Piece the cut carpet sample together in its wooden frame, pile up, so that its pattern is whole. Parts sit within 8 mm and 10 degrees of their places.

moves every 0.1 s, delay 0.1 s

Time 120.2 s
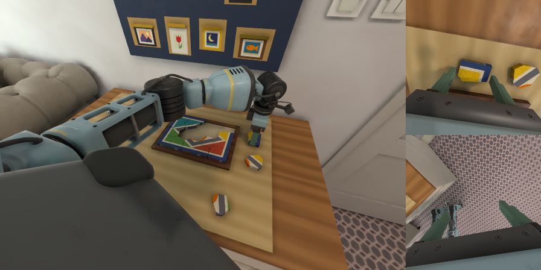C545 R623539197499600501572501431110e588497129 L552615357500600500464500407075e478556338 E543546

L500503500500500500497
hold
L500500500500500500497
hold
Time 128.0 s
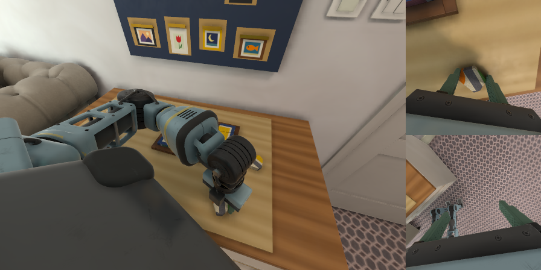C545 R623540197499600501572501431110e588497129 L515615294500600500573500432055e455565342 E543546

L495480512500513500500
L490485522500523500500
L486491530500532500500e468481505
L483497536500538500500e463480503
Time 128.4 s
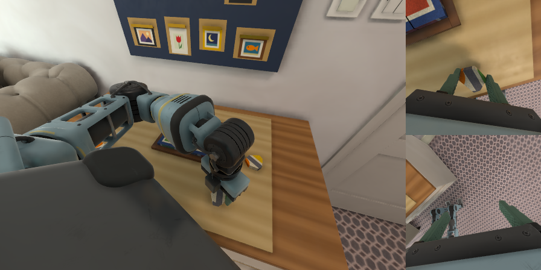C545 R623540197499600501572501431110e588497129 L512607299500600500559500419055e450560344 E543546

L483499537501540500500e463484501
L482500538501541501500
L483500538501541501500
L483500538500542500500
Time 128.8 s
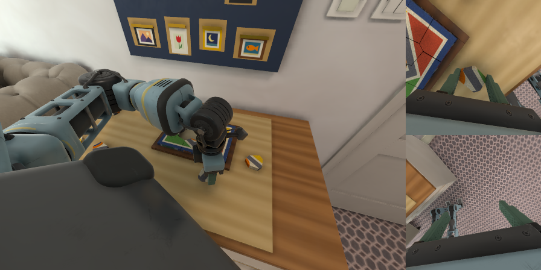C545 R623540197499600501572501431110e588497129 L505607315500600500505500400055e434553345 E543546

L482500538500542500500
L482500538501542500500
L483500537501541500500
L483500537501541501500e479493494
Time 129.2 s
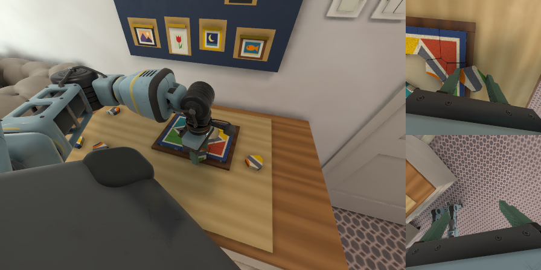C545 R623540197499600501572501431110e588497129 L498607331500600500447500415055e421551343 E543546

L483500537500541501500e483492495
L483501538500542501500
L483502538501541500500
L485503533501536500500
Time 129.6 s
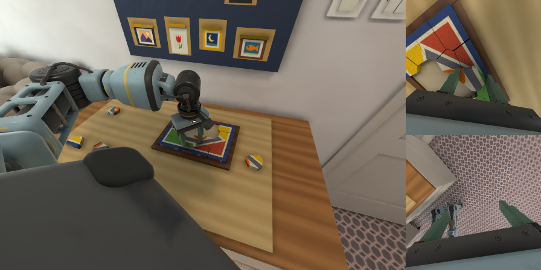C545 R623540197499600501572501431110e588497129 L491607347500600500408500461055e414548340 E543546

L488505525501528500500
L493504516500518500500
L496502508500510500500
L499501503
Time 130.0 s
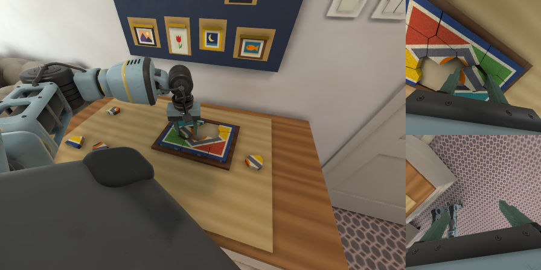C545 R623539197499600501572501431110e588497129 L485608359500600500400500502055e411548339 E543546

hold
hold
hold
L500503500
L500506500500501500500
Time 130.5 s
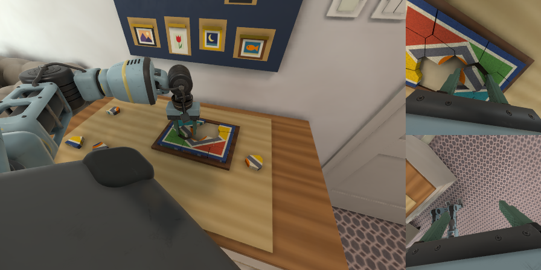C545 R623539197499600501572501431110e588497129 L485609359500600500400500505055e411548339 E543546

L500506500
L499504499
L496502497
L494502495
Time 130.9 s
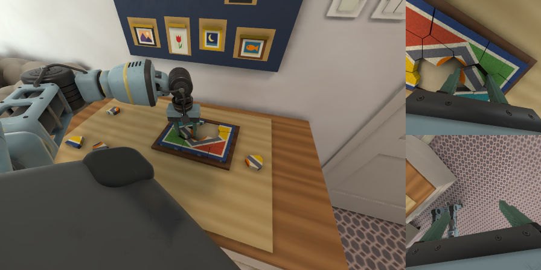C545 R623539197499600501572501431110e588497129 L485611359500600500400500506055e411549339 E543546

hold
L498500499
hold
L500500500
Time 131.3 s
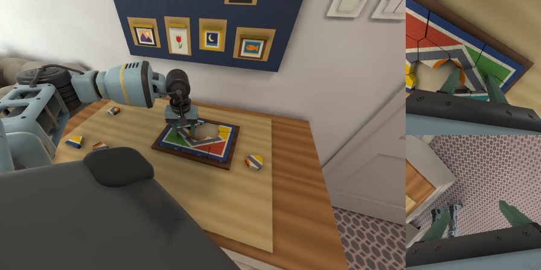C545 R623539197499600501572501431110e588497129 L483611358500600500400500506055e409549338 E543546

L500500500500500500505
hold
L500500500
hold
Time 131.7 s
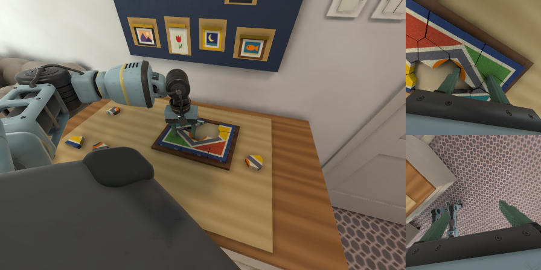C545 R623539197499600501572501431110e588497129 L483611358500600500400500506060e409549338 E543546

L500499500
L500491500
L499484500
L492486499500497500497
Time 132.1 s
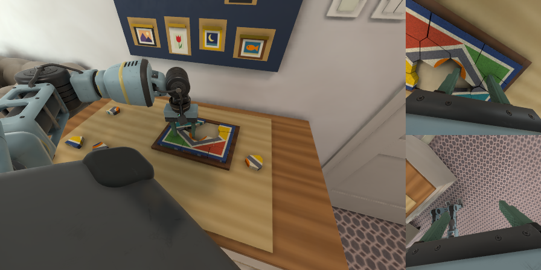C545 R623539197499600501572501431110e588497129 L483608358500600500400500506060e408548338 E543546

L483492499500494500497
L469496499500489500500
L456499498500485500500
L446500498500481500500
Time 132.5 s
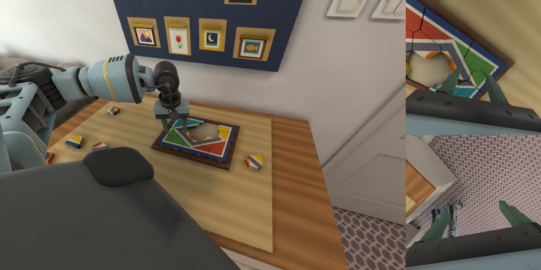C545 R623539197499600501572501431110e588497129 L473605358500600500400500494057e402546335 E543546

L439500498500479500500
L436500497499478500500
L435501497499478500500
L436501498500478500500e467489457
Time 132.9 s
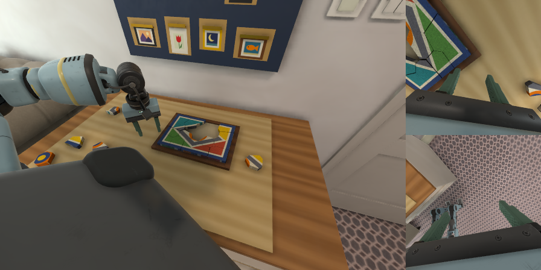C545 R623539197499600501572501431110e588497129 L444606357501600500409500460057e379539315 E543546

L436500497500477501500e471492457
L437500497500478500500
L436501497500478500500
L435500497500478500500
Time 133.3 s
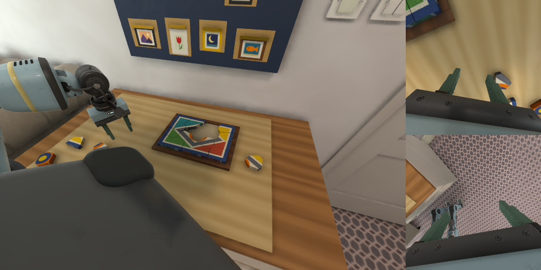C545 R623540198499600501572501431110e588497129 L420607356500600500424501435057e370537302 E543546

L437500498499478500500e488494466
L436502498499477501500e491498471
L439503498500479501500e493500475
L449505498500483500500
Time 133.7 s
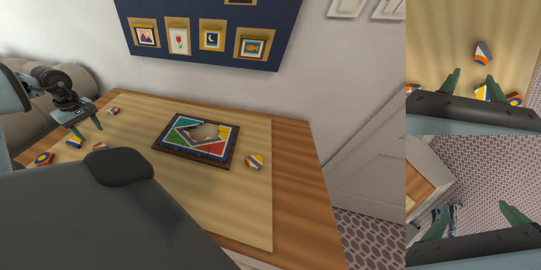C545 R623540197499600501572501431110e588497129 L389606355500600500453500412057e364534284 E543546

L461506499500486500500
L476506499500491501500
L487504500500496501500
L495502500500499500500
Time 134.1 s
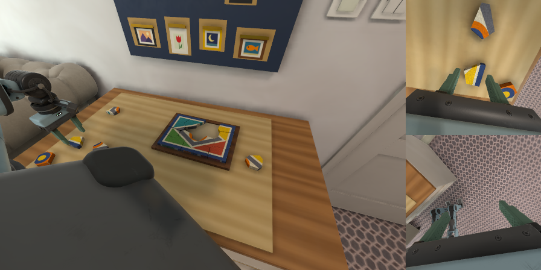C545 R623540197499600501572501431110e588497129 L378608355500600500466500406057e363533282 E543546

L499501500
hold
hold
L500508500
L500515500500500500497
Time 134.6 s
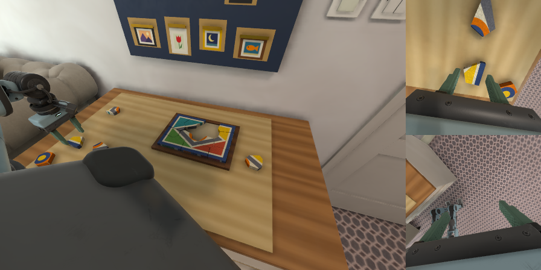C545 R623540197499600501572501431110e588497129 L377609355500600500466500406057e363533281 E543546

L500517501
L500514501
L500509500
L500503500500500500497
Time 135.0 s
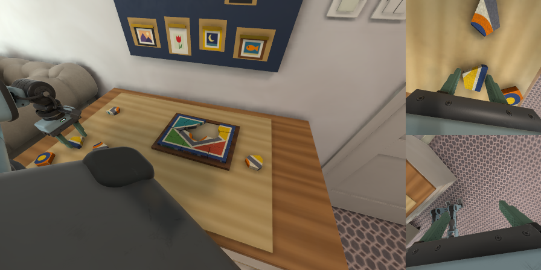C545 R623540197499600501572501431110e588497129 L377615355500600500466500406054e364534283 E543546

hold
L500500500500500500497
hold
L500499500500500500497
